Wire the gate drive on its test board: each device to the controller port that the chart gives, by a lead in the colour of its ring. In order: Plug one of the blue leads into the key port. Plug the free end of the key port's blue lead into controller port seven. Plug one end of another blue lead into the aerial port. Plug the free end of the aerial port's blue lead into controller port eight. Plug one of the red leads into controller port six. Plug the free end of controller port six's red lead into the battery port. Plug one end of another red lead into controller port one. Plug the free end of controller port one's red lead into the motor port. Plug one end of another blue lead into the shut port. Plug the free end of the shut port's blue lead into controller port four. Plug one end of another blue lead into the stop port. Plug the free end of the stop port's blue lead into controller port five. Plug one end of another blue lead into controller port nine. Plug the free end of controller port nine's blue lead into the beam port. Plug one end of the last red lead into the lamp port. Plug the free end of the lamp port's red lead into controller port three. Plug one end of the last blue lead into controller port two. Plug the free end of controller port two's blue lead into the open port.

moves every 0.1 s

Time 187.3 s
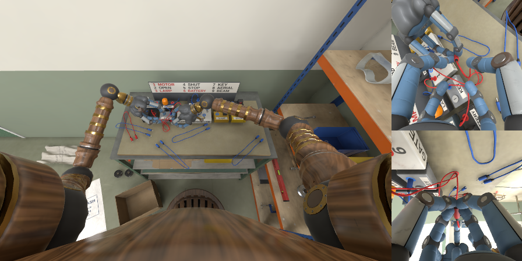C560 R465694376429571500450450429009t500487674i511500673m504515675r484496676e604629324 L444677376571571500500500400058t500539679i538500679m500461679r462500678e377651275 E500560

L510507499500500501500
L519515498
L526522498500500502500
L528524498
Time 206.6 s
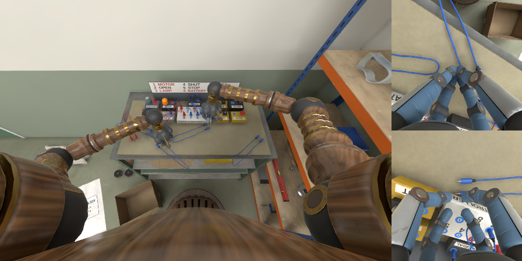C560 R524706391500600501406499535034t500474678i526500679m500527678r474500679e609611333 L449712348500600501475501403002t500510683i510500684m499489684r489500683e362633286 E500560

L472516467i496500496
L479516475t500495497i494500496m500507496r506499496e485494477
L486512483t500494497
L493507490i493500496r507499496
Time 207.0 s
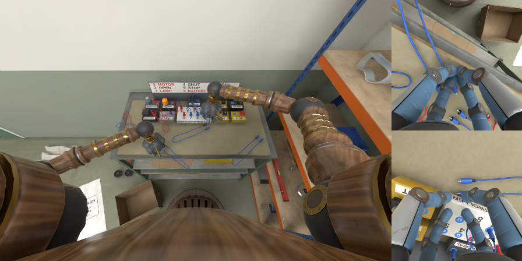C560 R525706391500600501406500535034t500474678i526500679m500527678r474500679e609611333 L437719335500600500475500403003t500511681i511499681m500488682r489500682e355630274 E500560

L498504495t500495497m500508496
L500501498
hold
Lt500494497i492500496m500509495r508499496
hold
Lt500494496m499509495r508499495
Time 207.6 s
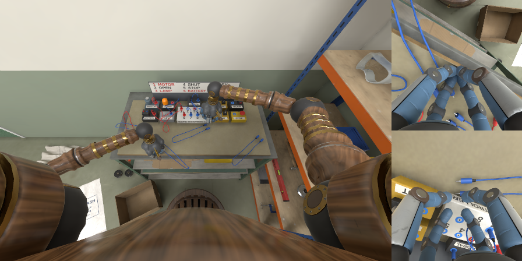C560 R524706391500600501406500535034t500474678i526500679m500527678r474500679e609611333 L437720334500600500475500403002t500510680i511499681m499488681r489500681e354630273 E500560

hold
Li492501495
R499499498t500503500i496500500m500497500r503500500 L500497499t500495497i493500496m500508495r507499496
R496498497t500504500i495500500m500496500r504500500 L500489499t500506499i504500498m500497498r496499498
R490496495t500504500m500496500r504500500 L500478500t500521500i521500499m500480499r480499499
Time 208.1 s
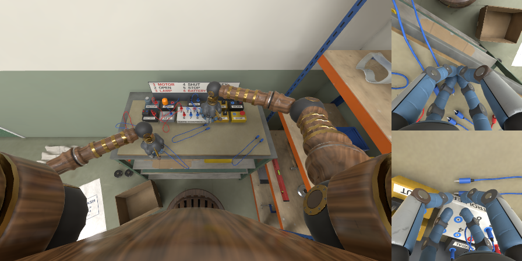C560 R523706390500600501406500535028t500477678i523500679m500524679r476500679e608611333 L436717334500600500475500403007t500513679i512499680m499487680r487500680e354630273 E500560

R480494491t500504500i495500500m500496500r505500500 L497462504t500527500i529500499m500472499r472499499
R471491488t500504500i495500500m500496500r505500500 L491451511t500523499i525500500m500475499
R462488485500501500500t500504500i495500500m500496500r505500500e475498513 L481451524r486500500
R456490483t500504500i494500500m500495500r505500500e470499514 L472457534t500504499i505500500m500495500
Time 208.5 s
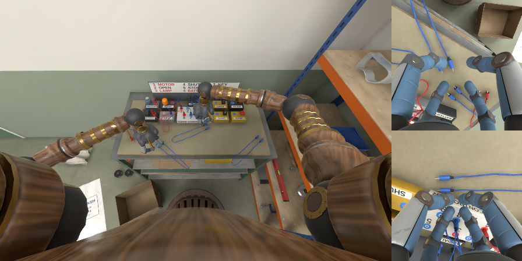C560 R509702385500600501407500536019t500481678i518500679m500520679r482500679e601611337 L430697342500600500475500403059t500540679i539499679m499461679r461499679e349622276 E500560

R455500483t500504500i495500500m500495500r505500500e466505511 L469463538
R461514484t500504500i494500500m500495500r505500500e467511506 L472470535t500499500r500501500
R477531490t500504501i494500500m500495500r505500500e474516500 L481479525m501500500
R491540494t500504501i494500500m500495500r506500500 L490487514i499501500m501501500r501501500
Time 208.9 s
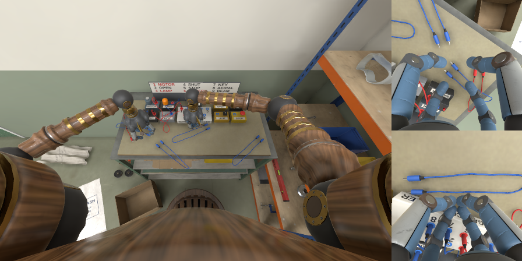C560 R495711380501600500407501536009t500486679i512500680m500514679r487500679e589615339 L420687355500600499475499403059t500539679i539499679m500460679r460500679e347613281 E500560

R500534497t500505500i493500499m500495500r506500500 L497494506
R502522498t500506499m500494499r506500499
R501512499t500507499i495500498m500493499r506500499 L501499499
R500506499t500504498i493500497m500495497r506500497
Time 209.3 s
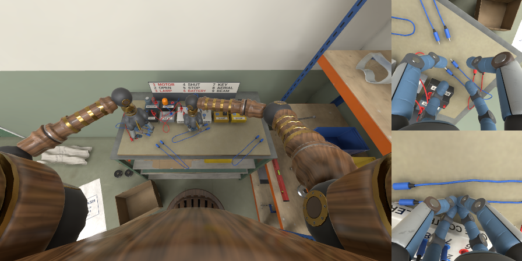C560 R494720379500600500407500536005t500488681i511500681m500513681r489500681e586621337 L419686356500600500475500403058t500539679i539500679m500461679r461500679e346612282 E500560

R501502500t500507496i490500495m500491495r510500495
Rt500507496m500491495
hold
Rt500512494i481500493m500484492r516500491
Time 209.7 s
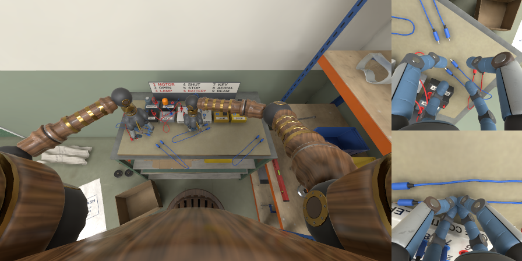C560 R495721380500600500407500536004t500489680i510500681m500513680r490500681e586621337 L419686356500600500475500403058t500539679i539500679m500461679r461500679e346612282 E500560

Rt500519489i469500485m500474484r527500483
Rt500524484i462499477m500466476r534499476
R501501498i462499475
hold
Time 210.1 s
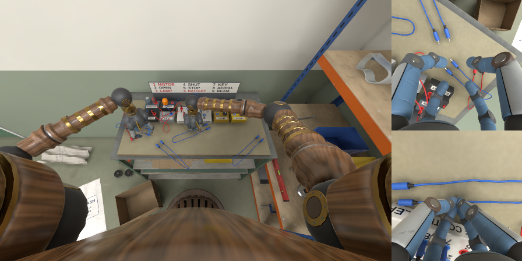C560 R495720380500600500407500536002t500490680i507501683m499511680r491500680e586621337 L419686356500600500475500403058t500539679i539500679m500461679r461500679e346613282 E500560

R501502496t500523485m501467477
R499502493
R496502485m501467477
R493502476e498503499
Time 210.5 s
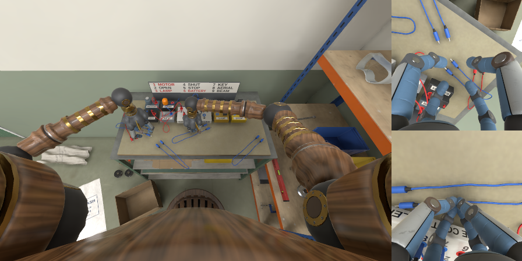C560 R493720376500600501407499536002t500490680i507501682m499511680r491500680e586622336 L419686356500600500475500403058t500539679i539500679m500461679r461500679e346612282 E500560

R492502470
R491502468
R490502468
R490502467
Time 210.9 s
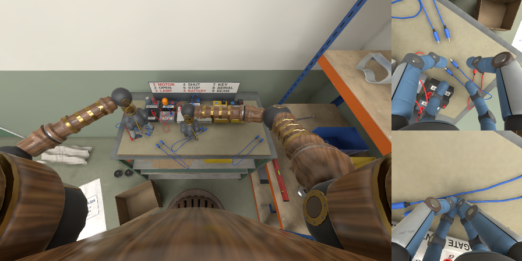C560 R489720364500600501407499536002t500490680i507501682m499511680r491500680e587624335 L419686356500600500475500403058t500539679i539500679m500461679r461500679e346612282 E500560

R491502467e495506497
R491502468e494505498
R491502469
R491502470
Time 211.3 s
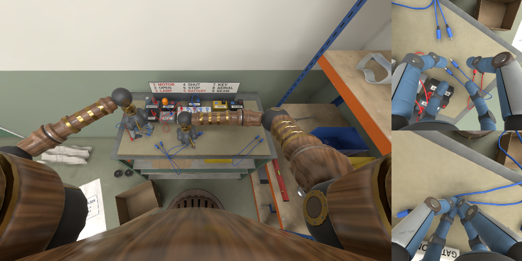C560 R485720351500600501407499536002t500490680i507501682m499511680r491500680e586626333 L419686356500600500475500403058t500539679i539500679m500461679r461500679e346613282 E500560

R493502475
R496502483
R498502490
L501499499
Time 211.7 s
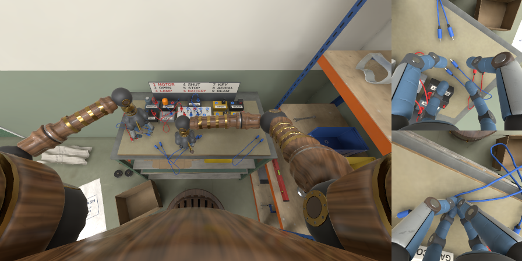C560 R483720346500600501407499536002t500490680i507501682m499511680r491500680e585628332 L419686356500600500475500403058t500539679i539500679m500461679r461500679e346613282 E500560

hold
hold
hold
hold
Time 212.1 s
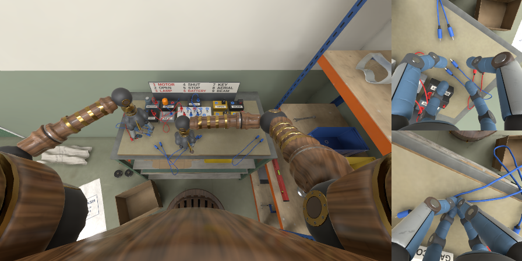C560 R483720346500600501407500536002t500490680i507501682m499511680r491500680e584628332 L419686356500600500475500403058t500539679i539500679m500461679r461500679e346613282 E500560

hold
hold
hold
hold
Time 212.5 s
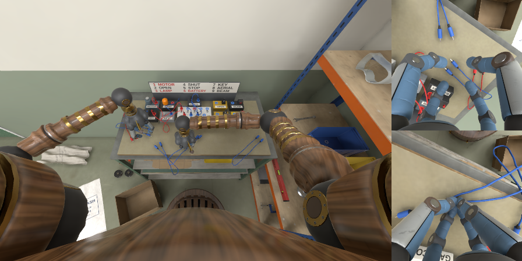C560 R483720346500600501407500536002t500490680i507501682m499511680r491500680e584628332 L419686356500600500475500403058t500539679i539500679m500461679r461500679e346613282 E500560

hold
hold
hold
R497502499
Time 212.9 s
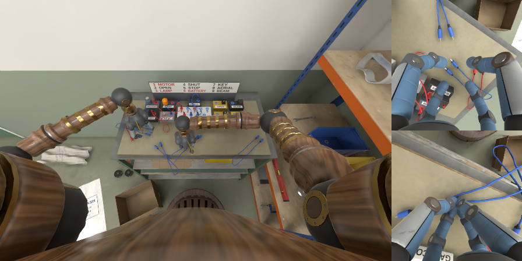C560 R483720346500600501407500536002t500490680i507501682m499511680r491500680e584628332 L419686356500600500475500403058t500539679i539500679m500461679r461500679e346613282 E500560

R492502502
R484502507
R478502512e474498508
R474502513e471496508
